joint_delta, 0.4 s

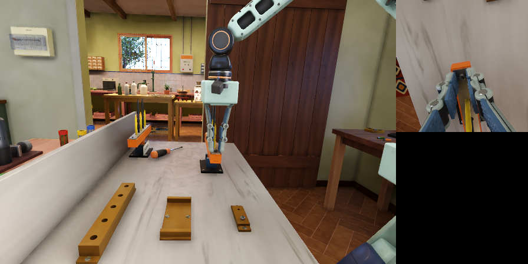R joints 49 36 37 102 -27 51 -105, 488 -179 121, 0 0 -100, 97 26 0, 16. Torso joints 347. Base. Camera 457 424 293, 14 -97 -22, -99 -15 3

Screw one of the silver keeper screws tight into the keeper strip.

R581548622498402540132484 B500500500
